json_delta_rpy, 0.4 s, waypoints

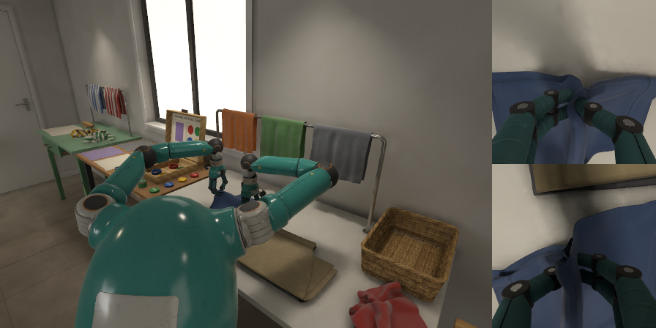R 447 -208 78, 5 -3 -100, -79 62 -5, 3, tips 0 -11 142, 12 9 144, -12 10 144. L 572 -49 103, 5 -3 -100, 79 -61 6, 0, tips 0 8 142, 12 -7 145, -12 -8 145. Base. Camera -564 -257 695, 93 6 -36, 7 -100 0

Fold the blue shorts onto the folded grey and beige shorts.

{"right": {"position": {"x": 0.5, "y": 0.0, "z": 42.7}, "rotation": {"roll": -1.3, "pitch": -1.3, "yaw": 0.0}, "grip": 0.00, "thumb": {"thumb_x": 0.0, "thumb_y": 24.5, "thumb_z": -14.1}, "index": {"index_x": 0.0, "index_y": -17.9, "index_z": -8.1}, "middle": {"middle_x": 0.0, "middle_y": -18.2, "middle_z": -8.5}}, "left": {"position": {"x": -0.1, "y": 0.1, "z": 41.6}, "rotation": {"roll": -1.0, "pitch": -1.2, "yaw": 0.0}, "thumb": {"thumb_x": 0.0, "thumb_y": -23.3, "thumb_z": -14.4}, "index": {"index_x": 0.0, "index_y": 21.0, "index_z": -11.0}, "middle": {"middle_x": 0.0, "middle_y": 19.9, "middle_z": -10.2}}}
